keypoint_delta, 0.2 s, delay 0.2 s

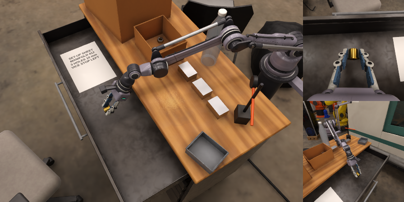R -197 945 543, -53 82 -21, -42 -4 91, 33. Camera 1780, 0 85 52, 100 0 0

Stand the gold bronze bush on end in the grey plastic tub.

R521422506524508495513507478
